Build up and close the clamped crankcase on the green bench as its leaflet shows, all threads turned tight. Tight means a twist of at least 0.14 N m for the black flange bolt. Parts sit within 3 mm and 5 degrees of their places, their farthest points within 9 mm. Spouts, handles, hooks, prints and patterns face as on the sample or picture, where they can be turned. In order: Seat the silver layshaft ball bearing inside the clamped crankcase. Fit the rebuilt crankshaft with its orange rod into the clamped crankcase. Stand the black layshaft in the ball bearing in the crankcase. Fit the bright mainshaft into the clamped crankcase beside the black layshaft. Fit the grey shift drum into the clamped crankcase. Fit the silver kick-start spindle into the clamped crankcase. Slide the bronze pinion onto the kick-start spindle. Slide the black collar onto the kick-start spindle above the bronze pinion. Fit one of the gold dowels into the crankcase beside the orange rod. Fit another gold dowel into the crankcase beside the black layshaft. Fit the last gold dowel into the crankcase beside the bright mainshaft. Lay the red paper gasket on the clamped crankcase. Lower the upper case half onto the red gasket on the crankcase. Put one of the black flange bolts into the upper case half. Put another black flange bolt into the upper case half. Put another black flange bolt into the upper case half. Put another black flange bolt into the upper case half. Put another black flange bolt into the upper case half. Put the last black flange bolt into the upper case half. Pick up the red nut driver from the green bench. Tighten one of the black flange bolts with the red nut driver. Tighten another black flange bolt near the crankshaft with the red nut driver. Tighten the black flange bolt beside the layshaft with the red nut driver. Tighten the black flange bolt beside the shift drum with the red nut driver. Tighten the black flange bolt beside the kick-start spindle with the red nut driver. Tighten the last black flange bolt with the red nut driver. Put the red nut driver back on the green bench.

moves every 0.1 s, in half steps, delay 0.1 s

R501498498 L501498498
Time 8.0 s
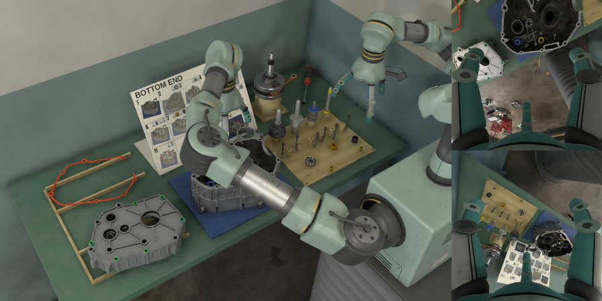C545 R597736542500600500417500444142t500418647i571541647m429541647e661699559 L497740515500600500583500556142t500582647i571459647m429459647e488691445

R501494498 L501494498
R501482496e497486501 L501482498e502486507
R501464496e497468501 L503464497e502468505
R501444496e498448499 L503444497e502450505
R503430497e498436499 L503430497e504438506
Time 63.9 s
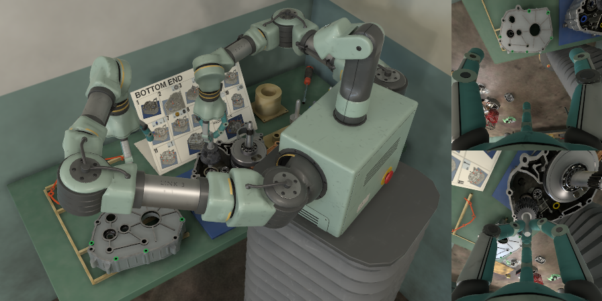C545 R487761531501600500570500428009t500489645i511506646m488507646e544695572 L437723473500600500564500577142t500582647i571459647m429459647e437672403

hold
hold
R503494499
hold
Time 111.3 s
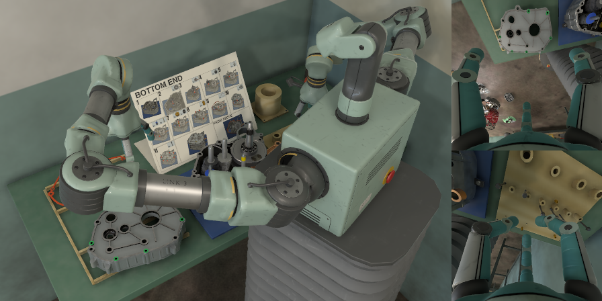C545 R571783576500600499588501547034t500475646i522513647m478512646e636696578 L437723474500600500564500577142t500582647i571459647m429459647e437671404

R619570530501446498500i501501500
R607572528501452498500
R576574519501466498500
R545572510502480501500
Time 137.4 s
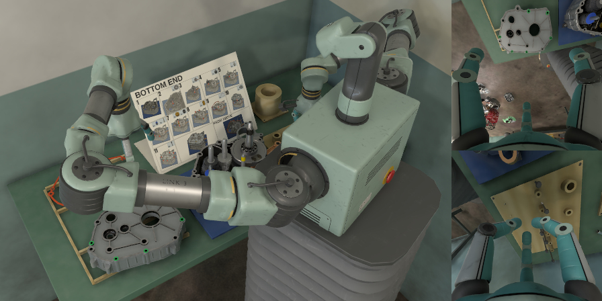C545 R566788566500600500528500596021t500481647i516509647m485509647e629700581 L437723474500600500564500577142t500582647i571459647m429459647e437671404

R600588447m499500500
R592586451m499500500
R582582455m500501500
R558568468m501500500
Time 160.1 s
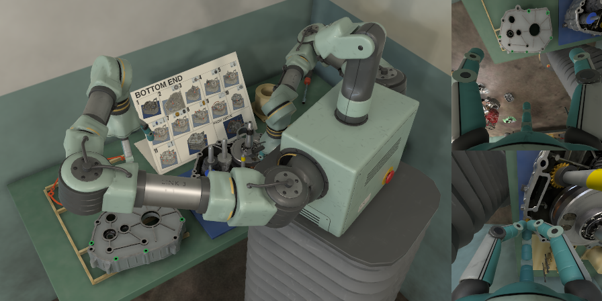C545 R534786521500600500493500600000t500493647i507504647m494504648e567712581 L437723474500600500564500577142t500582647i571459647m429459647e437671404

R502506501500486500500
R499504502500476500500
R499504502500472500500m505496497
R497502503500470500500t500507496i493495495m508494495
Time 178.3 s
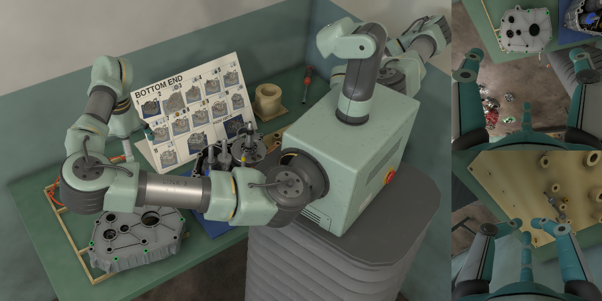C545 R591797571500600500552500585018t500483647i514508647m485508646e647698571 L437723474500600500564500577142t500582647i571459647m429459647e437671404

R640540536500542500500
R627552531500538500500
R608562524501532498500
R573558516503520499500
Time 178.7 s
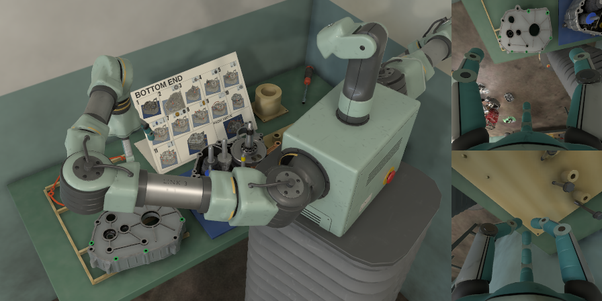C545 R614806578500600499571501571018t500483647i514508647m485508646e658694563 L437723474500600500564500577142t500582647i571459647m429459647e437671404

R540548506
R516530502
R507516498500502500500
hold
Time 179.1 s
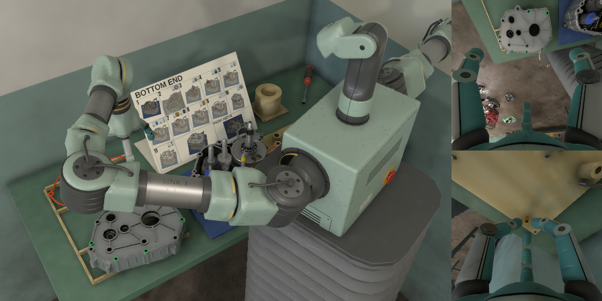C545 R619812579500600500574500567018t500483647i514508647m485508646e657695564 L437723474500600500564500577142t500582647i571459647m429459647e437671404

R501502498
hold
hold
hold
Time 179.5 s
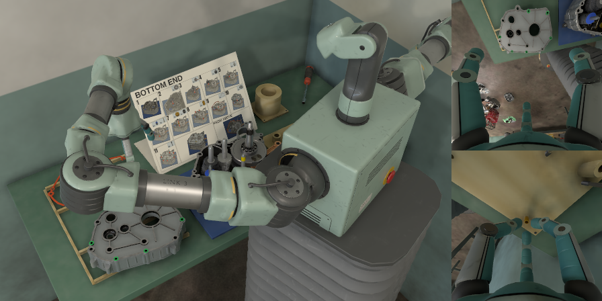C545 R620813579500600500574500567018t500483647i514508647m485508646e656695565 L437723474500600500564500577142t500582647i571459647m429459647e437671404

hold
hold
hold
R498496495
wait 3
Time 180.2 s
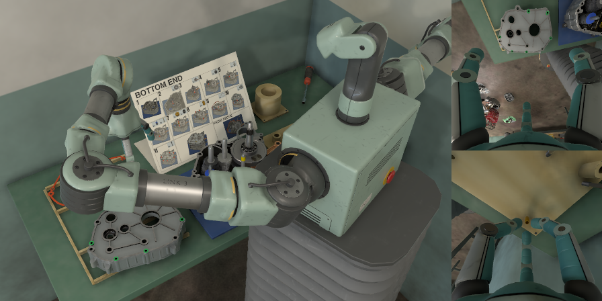C545 R619813579500600500574500567018t500483647i514508647m485508646e656696565 L437723474500600500564500577142t500582647i571459647m429459647e437671404

hold
R499506496
R499516496
R499522496
R501524496t500505500i496498500m503498500
R499518496i495497500m504498500
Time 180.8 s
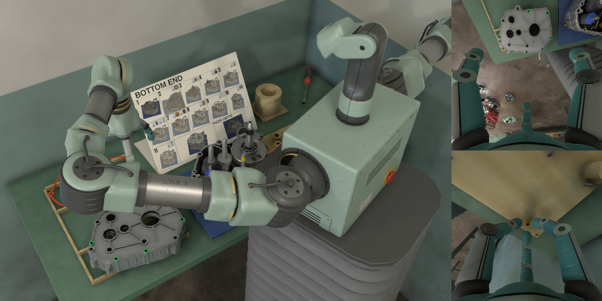C545 R619816579500600500574500567018t500483647i514508647m485508646e654697566 L437723474500600500564500577142t500582647i571459647m429459647e437671404

R501512498t500506500m504498500
Rt500506500i495497500m504498500
Rt500506500i495497500m504498500
Rt500502499i497498498m502499499
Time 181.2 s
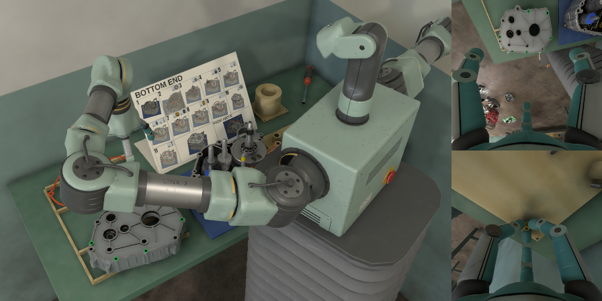C545 R619818579500600500574500567008t500489647i510506647m489506647e653698567 L437723474500600500564500577142t500582647i571459647m429459647e437671404

Rt500505496i492495494m508496495
Rt500509494i487492491m513493492
Rt500511494i486492491m513492492
R501496498t500507496i490495494m508495495
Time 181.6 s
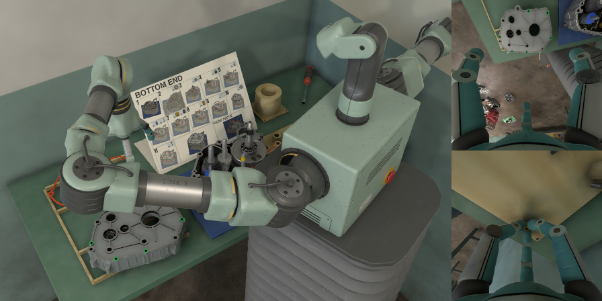C545 R619818579500600500574500567005t500490646i509505646m490506646e653698567 L437723474500600500564500577142t500582647i571459647m429459647e437671404

R501484496
R497470497
R475450493i491494495
R448436490500502500500
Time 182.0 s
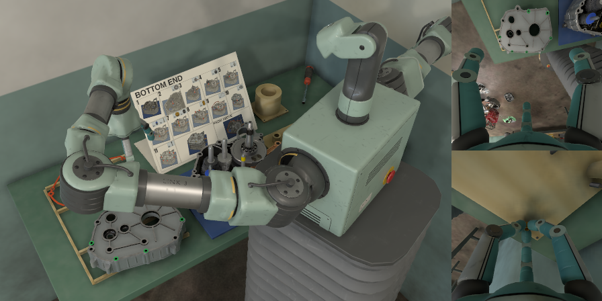C545 R619816579500600500574500567005t500490646i508505646m490505646e655697566 L437723474500600500564500577142t500582647i571459647m429459647e437671404

R417430483
R393432478500504500500
R377438476
R368444476500504500500
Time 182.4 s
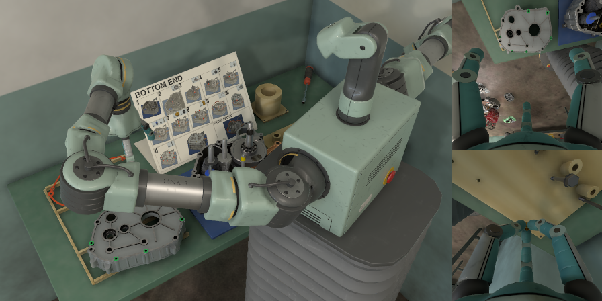C545 R609807577500600500575500566005t500490646i509505647m490505646e655696566 L437723474500600500564500577142t500582647i571459647m429459647e437671404

R365450474500504500500
R365454474
R363456474500504500500
R363456474e390524558
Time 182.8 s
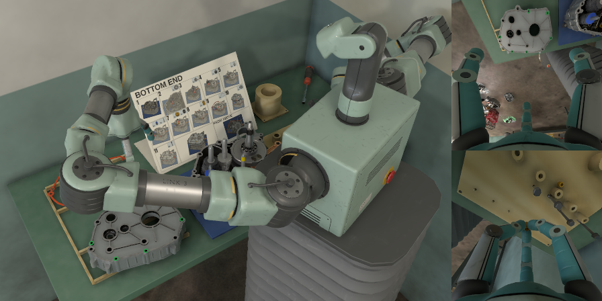C545 R588799573500600500576500565005t500490646i509505647m490505646e646699573 L437723474500600500564500577142t500582647i571459647m429459647e437671404

R361458473500504500500e377518557
R362458475502504501500
R362458475t500507497i490493494m509497496
R362456475500504500500
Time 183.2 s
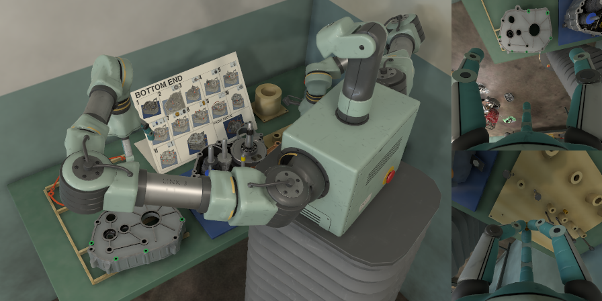C545 R564792569500600500578500563005t500490646i509505647m490505646e624703583 L437723474500600500564500577142t500582647i571459647m429459647e437671404

R362456475500504500500
R362456475500504500500
R364456476500504500500
R363454478i489495494m508494496
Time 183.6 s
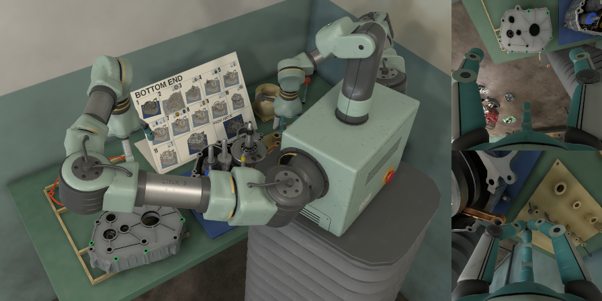C545 R545787566500600500579500562005t500490646i509504646m491507646e608704586 L437723474500600500564500577142t500582647i571459647m429459647e437671404

R362456475499504502500
R362460471501504503500i489497494m508492495
R364468463i488497494m508492494
R364476457502504501500t500507496m509492494
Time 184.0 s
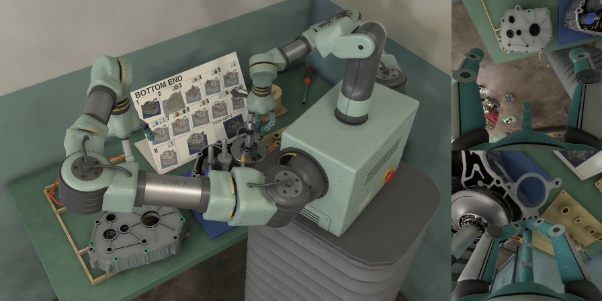C545 R520780562500600500580500560005t500490646i509503646m490507646e581703586 L437723474500600500564500577142t500582647i571459647m429459647e437671403

R365484449500504500500t500508496
R367492443500504500500m510492494
R369500438499504502500i488497493
R374510437499504502500i487497493m510491493
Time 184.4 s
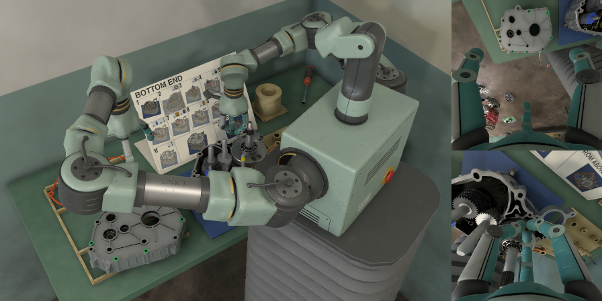C545 R502778555500600500581500558004t500490646i509503646m490506646e565703582 L437723474500600500564500577142t500582647i571459647m429459647e437671403

R383524441
R400536449501504503500t500509496m511491493
R431540462t500510495i487496493m512490492
R463538478
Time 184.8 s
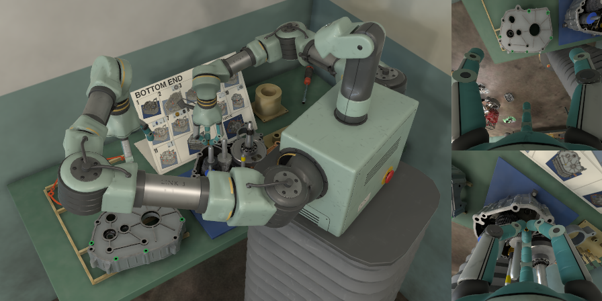C545 R482781546500600500582500557004t500490646i508504646m490506646e546706573 L437723474500600500564500577142t500582647i571459647m429459647e437671403

R486526491500500500500
R498514499
hold
hold
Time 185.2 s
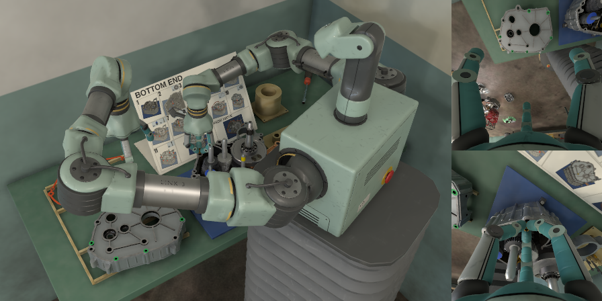C545 R477786543500600500583500556004t500491646i508504646m490506646e541710569 L437723474500600500564500577142t500582647i571459647m429459647e437671403

hold
R503498499i486497493m513490491
hold
hold
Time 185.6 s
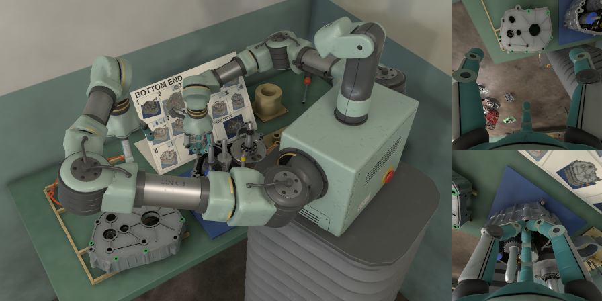C545 R477786543500600500583500556004t500491646i508504646m490506646e541710568 L437723474500600500564500577142t500582647i571459647m429459647e437671403

hold
hold
hold
R506498502
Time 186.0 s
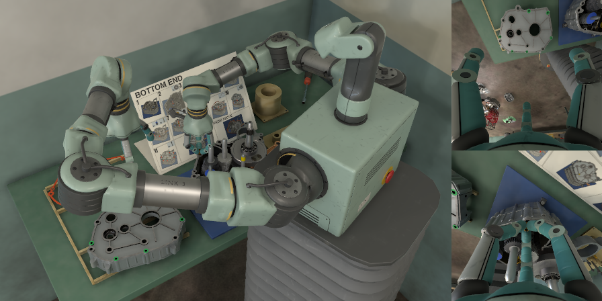C545 R477786543500600500583500556004t500491646i507504646m489505646e541710568 L437723474500600500564500577142t500582647i571459647m429459647e437671403

hold
hold
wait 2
R504500501
R506504502
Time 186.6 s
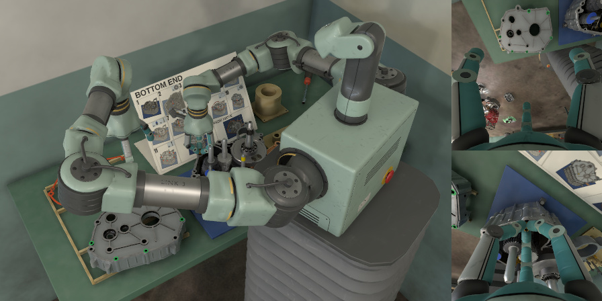C545 R477787543500600500583500556004t500491646i507504646m489505646e541710569 L437723474500600500564500577142t500582647i571459647m429459647e437671403

R506506502
R504506501500504500500i488497493
R504504501500516500500
R502502501500530500500
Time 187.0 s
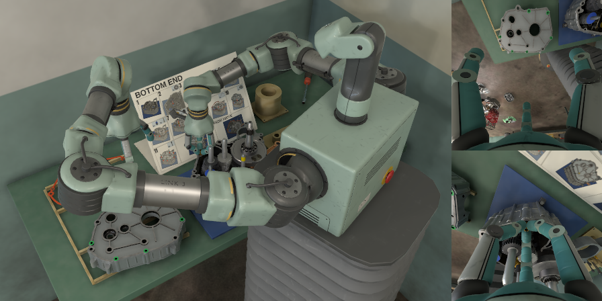C545 R478788544500600500584500554004t500491646i507504646m489505646e542711569 L437723474500600500564500577142t500582647i571459647m429459647e437671403

R502502501500542500500
R503502499500548500500
R504502499500550500500
R506502500500546500500
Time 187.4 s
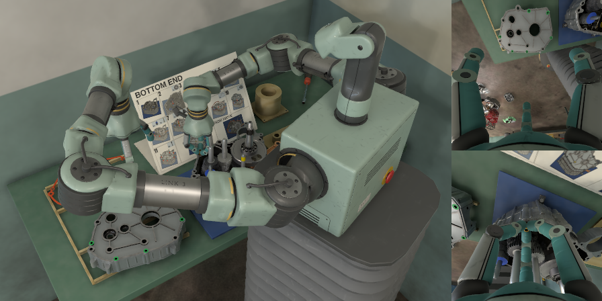C545 R478788544500600500593500537004t500491646i507504645m489505646e542712568 L437723474500600500564500577142t500582647i571459647m429459647e437671403

R506502500500520500500
R504502499500492500500
R504504499500468500500
R503504499500456500500t499509495i488498495m514492491
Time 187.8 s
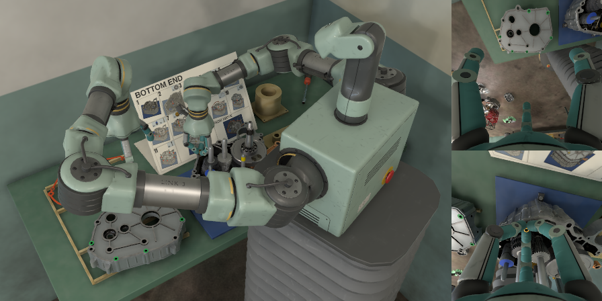C545 R478788544500600500595500530004t500491646i507504645m489505646e542713568 L437723474500600500564500577142t500582647i571459647m429459647e437671403

R504506499500450500500
R504506499500450500500
R504506499500462500500t499509495i489495494
hold
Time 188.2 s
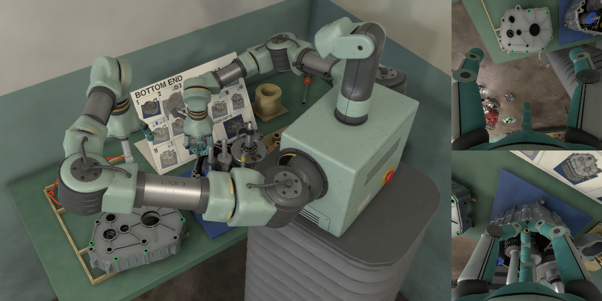C545 R477788544500600500585500552004t500491646i507507646m489504645e541711568 L437723473500600500564500577142t500582647i571459647m429459647e437671403

Rt499509496i489493494m515495492
hold
hold
Rt499509495i490492493m516496492
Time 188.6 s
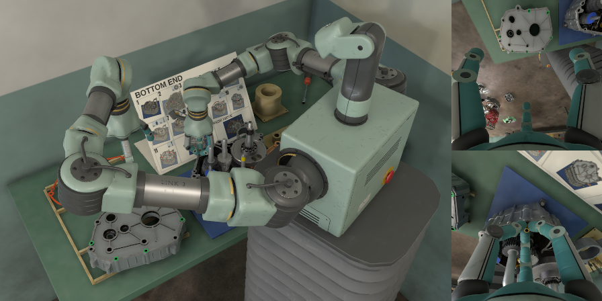C545 R477788544500600500583500556004t500491646i507507646m489503645e541711568 L437723474500600500564500577142t500582647i571459647m429459647e437671403

hold
R506500500t499509495i490491493m516497492
R506496500t499509495m517497492
R506492502t499509495
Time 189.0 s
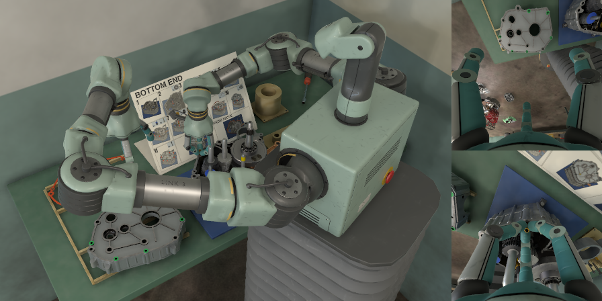C545 R477788544500600500583500556004t500491646i507506646m489504645e541711568 L437723474500600500564500577142t500582647i571459647m429459647e437671403

R506490502t499509495
R504490501t499507497i491494495m514496493
R503490499t499506497i489496494m513493492
Rt499507497i488496494m513492492
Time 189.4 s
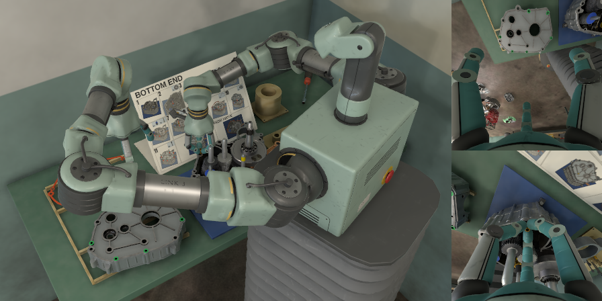C545 R478788544500600500583500556004t500491646i510504647m492508646e542710569 L437723474500600500564500577142t500582647i571459647m429459647e437671403

Rt499507496i487496493
hold
Rt499508496m513491492
Rt499508496i486496492m513491491
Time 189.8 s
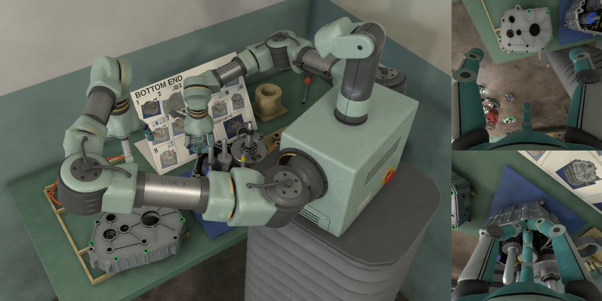C545 R478787544500600500583500556004t500491646i510504647m491507645e542710569 L437723474500600500564500577142t500582647i571459647m429459647e437671403

Rt499508496m514491491
Rt499508496
Rt499508496i486496493m513492492
hold
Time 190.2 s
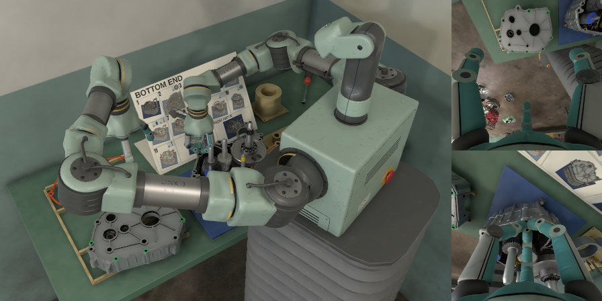C545 R478787544500600500583500556004t500491646i509504646m491507646e541710569 L437723474500600500564500577142t500582647i571459647m429459647e437671403

hold
R502498501
R500500500
R498500499t499508496i485497492m513491492
R500502500500502500500
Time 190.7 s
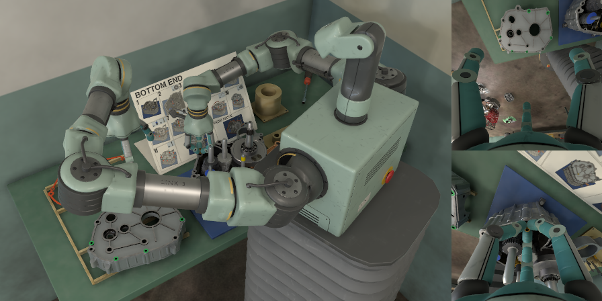C545 R477787544500600500583500556004t500491646i509504646m491507646e541710568 L437723474500600500564500577142t500582647i571459647m429459647e437671403

R500502500500516500500
R502502501500530500500
R504500499499542502500
R506500500499548502500
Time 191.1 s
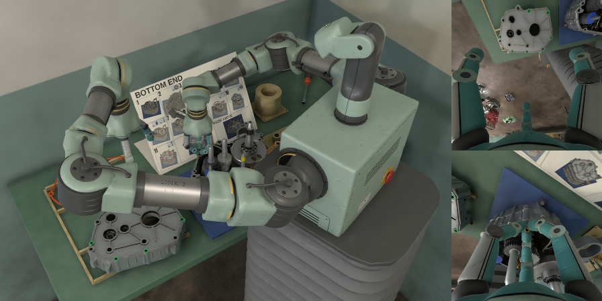C545 R477788544500600500586500551004t500491646i508505646m490506646e541711568 L437723474500600500564500577142t500582647i571459647m429459647e437671403

R506498502500550500500
R506498502500546500500
R504500501500520500500
R503500499500490500500
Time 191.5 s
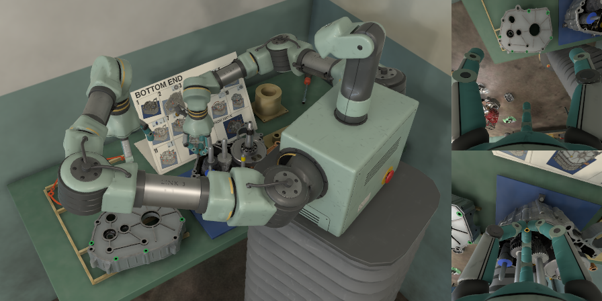C545 R477788544500600500597500525004t500491646i508506646m490506646e542713568 L437723474500600500564500577142t500582647i571459647m429459647e437671403

R501502498500466500500
R501502498500454500500
R503504499500450500500
R503504499500452500500t499508496i488494493m516494491
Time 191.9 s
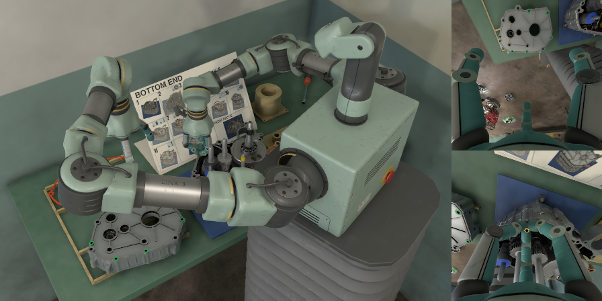C545 R477788544500600500593500536004t500491646i507506646m489505646e541712568 L437723474500600500564500577142t500582647i571459647m429459647e437671403

R503504499500464500500
hold
R504502501
Rt499508496i489492493m517496491
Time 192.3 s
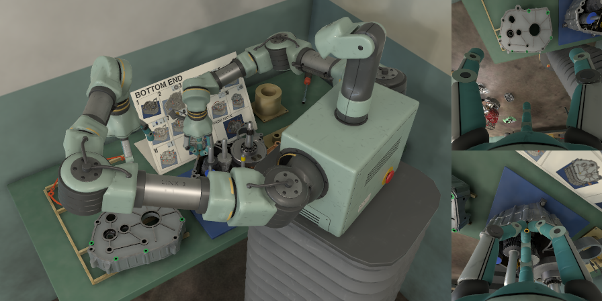C545 R477789544500600500583500555004t500491646i507507646m489504646e541710568 L437723473500600500564500577142t500582647i571459647m429459647e437671403

Rt499508496
Rt499508496
Rt499508496
R504506501t499508496
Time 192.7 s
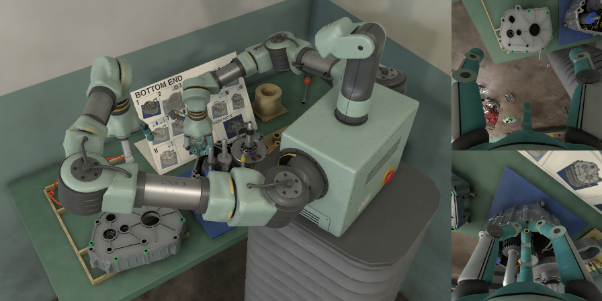C545 R477789544500600500583500556004t500491646i507506646m489504646e541710568 L437723474500600500564500577142t500582647i571459647m429459647e437671403

R504508501t498508496i489492493
Rt498508496m518497490
Rt498508496
Rt498508496i490491494
Rt498508496m518497491
Rt498507496
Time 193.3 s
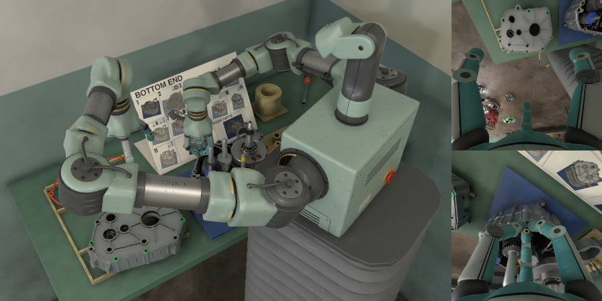C545 R477789544500600500583500556004t500491646i507506646m489505645e541711568 L437723473500600500564500577142t500582647i571459647m429459647e437671403

Rt498507496i489491493
Rt498507496m518497491
R504500499t498507497
R504496499t499505498i491493495m513496494
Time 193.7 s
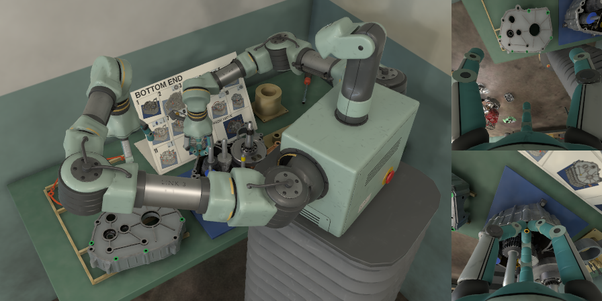C545 R477789544500600500583500556004t500491645i508506646m490505645e541711568 L437723473500600500564500577142t500582647i571459647m429459647e437671404

R504494499t500502499i497498498m505499498
R504492499t500499500i500502500m498499500
R504486499t500498500i501503500m497500500
R507478498t500497500i502503500m497501500
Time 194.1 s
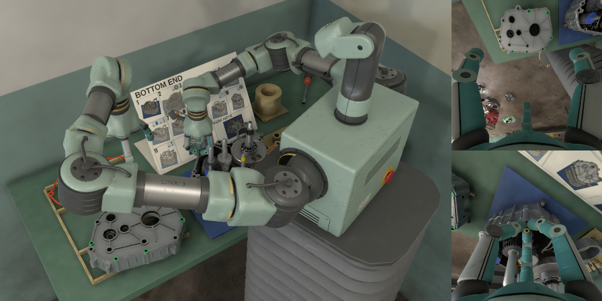C545 R477789544500600500583500556006t500490646i510505646m489507646e541710568 L437723474500600500564500577142t500582647i571459647m429459647e437671403

R507472498m497501500
R509472499m499500500
R506478500t500497500i502501500
Ri502501500m500501500
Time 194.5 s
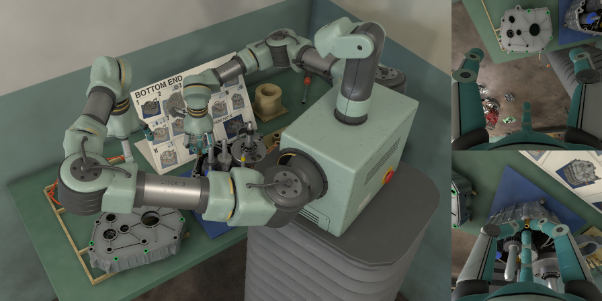C545 R478785543500600500583500556012t500487646i511508646m486507646e541708569 L437723474500600500564500577142t500582647i571459647m429459647e437671403

Rt500497500
Ri502500500
hold
hold
R503504499
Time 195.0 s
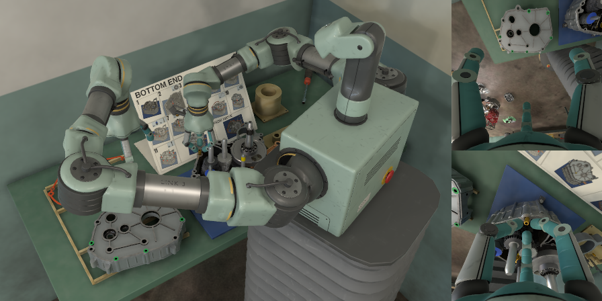C545 R478784544500600500583500556016t500484646i514508646m486508646e541707569 L437723474500600500564500577142t500582647i571459647m429459647e437671403

R503512499
R503516499
R503516499t500503500i497498500m502498500
R502512501t500504500i496498500m503498500
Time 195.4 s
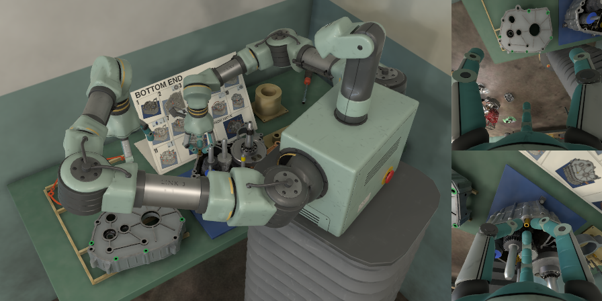C545 R478786543501600500583500556016t500484646i514508646m486508646e541709569 L437723474500600500564500577142t500582647i571459647m429459647e437671403

R502508501i496498500
Rt500504500i496498500m503498500
Rt500504500i496498500m503498500
R504500499t500499501i501500500m503498501
